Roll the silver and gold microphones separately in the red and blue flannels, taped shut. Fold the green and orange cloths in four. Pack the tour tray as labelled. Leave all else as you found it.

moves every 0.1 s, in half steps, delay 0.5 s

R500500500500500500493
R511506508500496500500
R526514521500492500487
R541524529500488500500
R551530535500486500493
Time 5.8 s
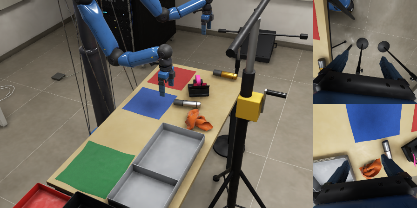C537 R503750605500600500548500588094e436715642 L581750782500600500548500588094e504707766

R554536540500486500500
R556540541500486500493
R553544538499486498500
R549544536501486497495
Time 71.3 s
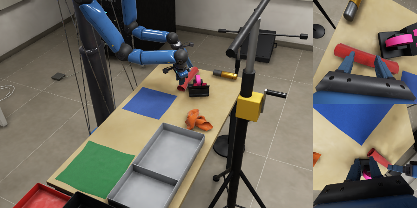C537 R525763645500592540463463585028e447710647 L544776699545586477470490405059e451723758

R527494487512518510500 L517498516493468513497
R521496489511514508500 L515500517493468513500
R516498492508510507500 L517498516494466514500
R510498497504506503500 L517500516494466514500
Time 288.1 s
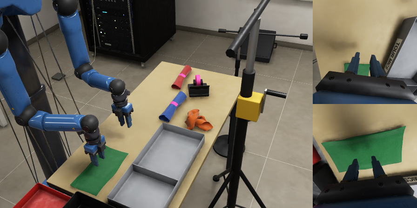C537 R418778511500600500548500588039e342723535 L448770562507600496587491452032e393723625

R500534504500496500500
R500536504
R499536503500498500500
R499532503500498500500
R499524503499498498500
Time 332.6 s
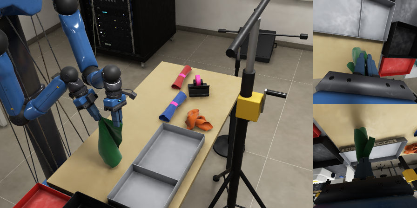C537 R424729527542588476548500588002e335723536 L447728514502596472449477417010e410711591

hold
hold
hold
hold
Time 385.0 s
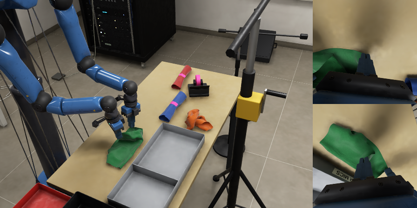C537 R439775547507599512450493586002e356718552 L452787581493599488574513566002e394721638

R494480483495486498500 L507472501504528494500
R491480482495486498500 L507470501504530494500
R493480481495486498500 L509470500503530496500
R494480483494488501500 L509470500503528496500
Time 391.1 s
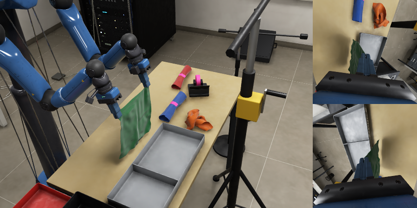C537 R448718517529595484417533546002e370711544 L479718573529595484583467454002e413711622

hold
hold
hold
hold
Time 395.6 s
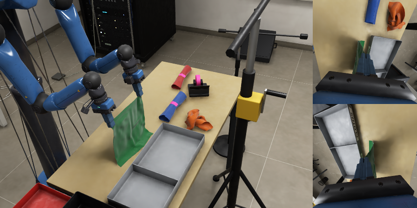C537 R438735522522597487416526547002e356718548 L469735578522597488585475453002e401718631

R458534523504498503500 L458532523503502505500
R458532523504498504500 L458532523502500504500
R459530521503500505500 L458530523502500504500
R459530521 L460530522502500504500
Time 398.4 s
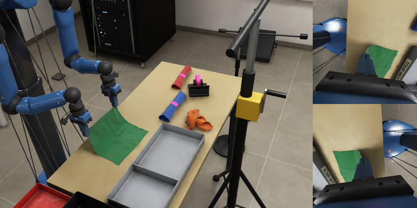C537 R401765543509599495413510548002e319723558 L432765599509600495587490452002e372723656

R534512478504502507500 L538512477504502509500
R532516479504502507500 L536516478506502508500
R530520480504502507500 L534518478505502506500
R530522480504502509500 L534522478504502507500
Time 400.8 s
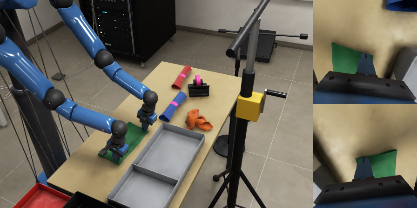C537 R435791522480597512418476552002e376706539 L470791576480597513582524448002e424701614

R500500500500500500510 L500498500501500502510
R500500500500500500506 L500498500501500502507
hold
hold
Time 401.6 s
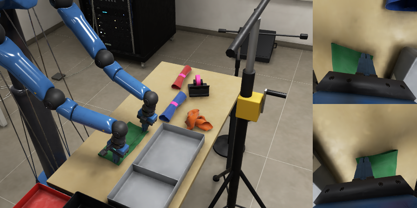C537 R436791522480597512418476552002e377706539 L470791576479597513582525448002e425701613

L498498501
L498498501
hold
hold
hold
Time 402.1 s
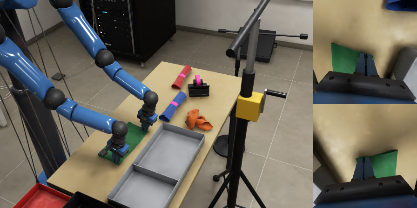C537 R436791522480597512418476552006e377706539 L470791576479597513582525448008e425700613

hold
hold
hold
hold
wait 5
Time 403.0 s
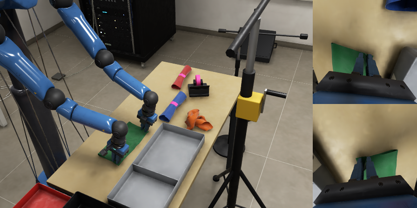C537 R436791522480597512418476552014e377706539 L470791576479597513582525448014e425701613

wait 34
R500498500500500500503 L500498500500500500503
R500494500 L500494500
R502486499500500500505 L502486499500500500505
R504476498 L504476498
R503472496 L505470497500500500505
R501472497 L502472499
R500474500500504500503 L499476498500502500500
R496476502499508498500 L496478497499508498500
R488478504498512496500 L494478496497512499500
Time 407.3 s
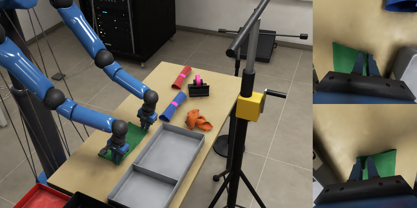C537 R436789522480597512418476552019e376706539 L470789576479597513582525448019e424701614

R483480506496516497500 L491480496496516500500
R479480508494520496500 L487480493495522498503
R476478510493524495500 L484480490493526499500
R474480511492528493503 L484482490493530499505
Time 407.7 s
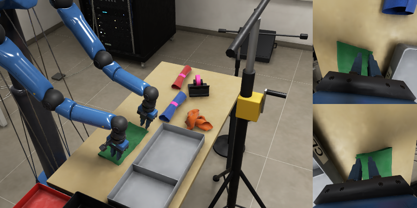C537 R436783521480597513419477554022e375707540 L471783575480597513581524446021e423703615

R471482510492532493500 L484482490493532499500
R470482511492534493505 L483484488493534499500
R470482511492534493500 L482484487491534500500
R470484511492532493505 L481486489491534500500
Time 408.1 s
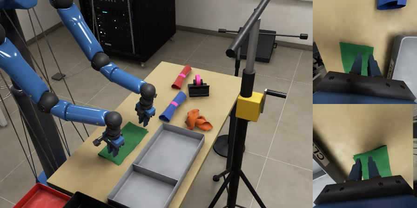C537 R433778523485598511427481565022e367712542 L468778574483598512572521434021e419706617

R471486508492530493500 L484488490492534497500
R473488509492530493500 L484490490492530497503
R475490508493528495500 L486490489493528499500
R477492507494524496500 L487492491496524500504
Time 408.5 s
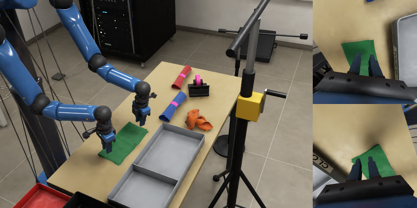C537 R426774525493600507444490583027e356718546 L465775571486599510553516417026e414709618

R480494505496518496503 L489494492496520500500
R487496504496512497500 L491496496496514500500
R495498503497506499500
hold
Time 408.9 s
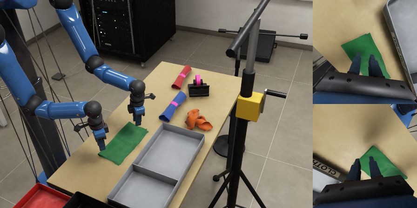C537 R420771527500600502465498594027e345721550 L461772569490599507532510406026e410712620

hold
hold
hold
B501503500
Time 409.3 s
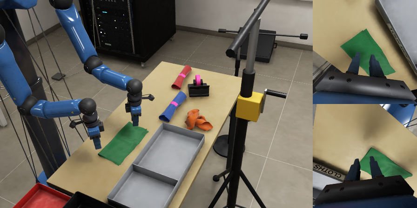C537 R416769528503600498477502597030e339722552 L459771567491599505519507402030e408713621

B507512500
B516525500
B523535499
L514506506 B525538499
B522535500
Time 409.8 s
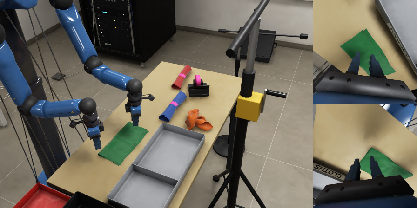C537 R416770528503600498477503597030e339722553 L459771567491599505519507402030e408713621

B516525500
B507511500
hold
hold
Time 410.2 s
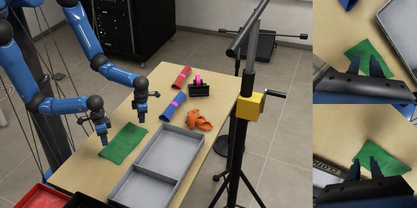C537 R427769534503600498478503597030e348722558 L470770573491599505519507402030e418713626

hold
hold
hold
hold
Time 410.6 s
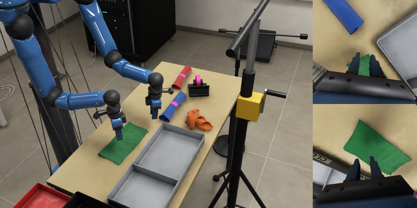C537 R440770541502600497477503597030e361722565 L483772580490599505519507402030e430713633

hold
hold
hold
R488500504501506497500 L487500488500506500500
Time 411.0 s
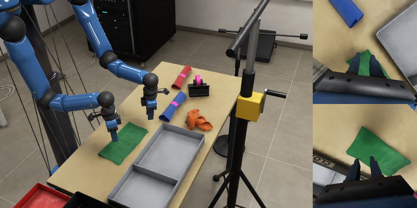C537 R435769539503600498478502597030e359722564 L478770578491599506519507402030e429713632

R488502515500514496500 L486508480498514501503
R485506523496520493500 L482512473498520501500
R480508528496524493503 L476512470498522501500
R478508527498528492500 L468512463497526499500
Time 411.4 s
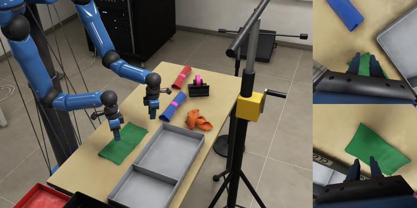C537 R438770540503600498478503597030e360722564 L481771579491599505519507402030e429713633

R478508527500528491500 L464512455496528500500
R479510526500528491500 L463514454496530502500
R484512526499528494500 L463514454496532502500
R489516528500528496500 L463516454496534502500
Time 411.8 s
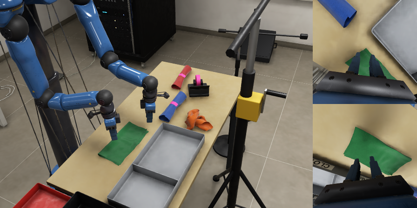C537 R435770543506600497487504599030e355723566 L477772575491599505509506401030e428712630

R495518530502528495500 L466516454496532500503
R497520535504530496500 L467514456496530500500
R498522537504530496503 L468512458496528502500
R499522534504530496500 L470512463498526501500
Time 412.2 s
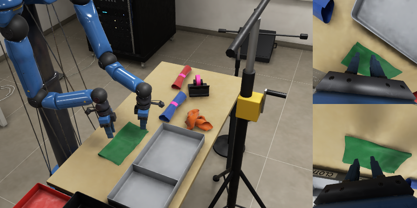C537 R430772549511599494509505599033e346723568 L470775566491599505488504401033e427711626

R502522530503528496500 L472510467498522501500
R504518525503522496500 L478508475498516501500
R503514519503516496500 L487506482497512499500
R501506511 L494504492
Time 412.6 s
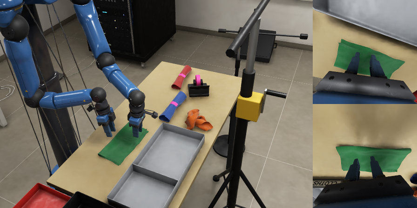C537 R429777557513599492534503594033e342723569 L461779554492600505461501408033e425709620

R500502504500502500500 L498500496498502501500
hold
hold
hold
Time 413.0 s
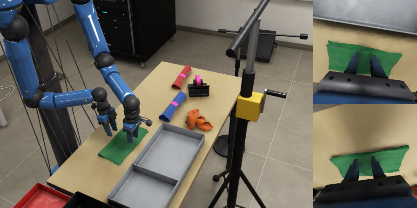C537 R429781562514599491550501587036e341723568 L456781548492600505448500414036e424705614

hold
R502498499 L501500502
L503500501
hold
R500500500
hold
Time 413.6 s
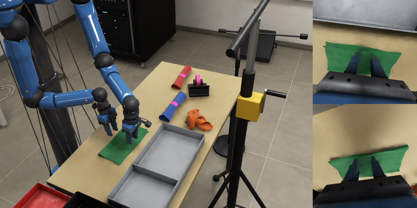C537 R429782564515599491553500585036e341723568 L455782547492600504446499416036e424705614

hold
R502504499 L500514504
R503508501499500498500 L501530506
R505510502498502496500 L501536506499500498500
R505512502498502496500 L503534505
R505514502498500496500 L500528504
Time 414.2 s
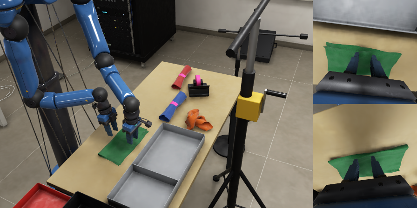C537 R430782563515599491553500585036e341723568 L456782547492600504446499416036e424705614

R505512502498500496500 L500520500
R504510500498500496500 L500514500
R504508500500500496500 L500508500
hold
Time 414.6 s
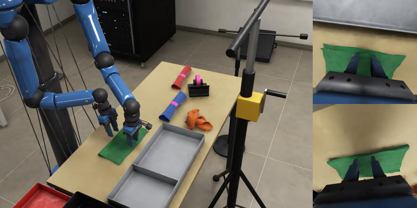C537 R430783563515598491553500585036e341723568 L456786548492600504446499416036e425704613

hold
hold
L500502500500500500495
hold
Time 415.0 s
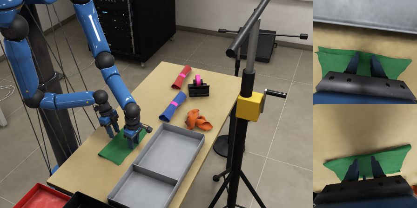C537 R432786564518598489554499584036e341723568 L456793548493600504446499416036e426703611

hold
hold
hold
hold
L498502501500500500495
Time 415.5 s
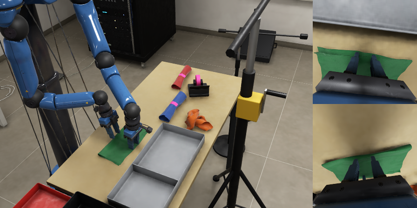C537 R432787564519598489554498584036e341723568 L456793548493600504446499416036e426703611

hold
hold
hold
L500502500500500500494
hold
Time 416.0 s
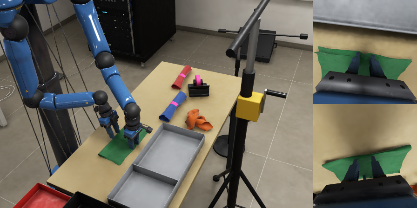C537 R432787564519598489554498584036e341723568 L456793548493600504446499416026e426703611

hold
hold
hold
hold
L499502503502500499495
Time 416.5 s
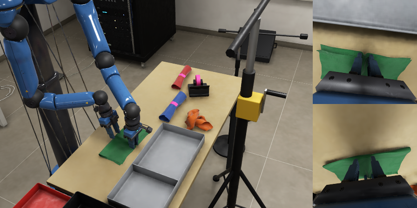C537 R432787564519598489554498584036e341723568 L456793548493600503446499416020e426703611

hold
hold
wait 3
L500502500501500502492
L500502500501500502492
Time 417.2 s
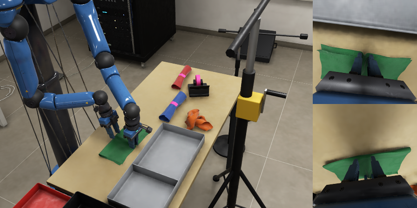C537 R432787564519597489554498584036e341723568 L456793548494600504446500416020e426703611

L501502502500500500495
hold
hold
hold
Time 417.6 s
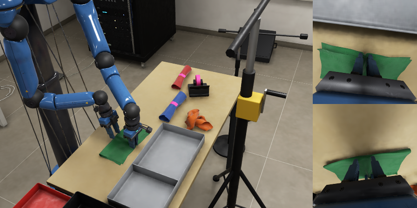C537 R432787564519598489554498584036e341723568 L456793548494600504446500416016e426703611

hold
hold
hold
hold
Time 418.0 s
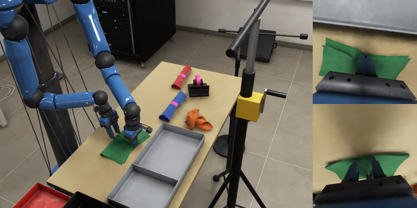C537 R432787564519598489554498584036e341723568 L456793548493600504446500416003e426703611

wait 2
R505512497
R511524495
R509522496
R504516498
R500510500 L498502501
R500506500
R500504500
hold
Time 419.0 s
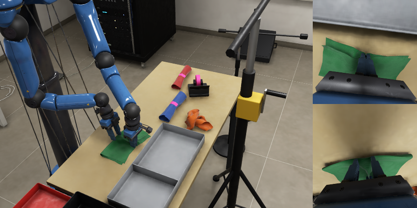C537 R433790563519598489554498584036e342723568 L456793548493600504446500416003e426703611

hold
hold
R502500499
R505498497
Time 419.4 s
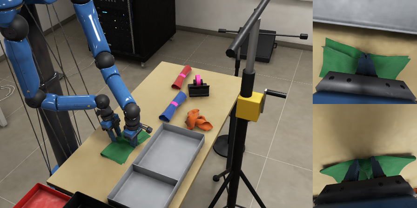C537 R433792563520597489554498584036e343723568 L456793548493600504446500416003e426703611

R505502497
hold
hold
R500504500500500500494
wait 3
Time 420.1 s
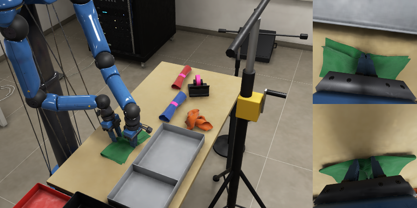C537 R434793563519598489554498584036e344723568 L456793548493600504446500416003e426703611

hold
hold
R500502500500500500495
hold
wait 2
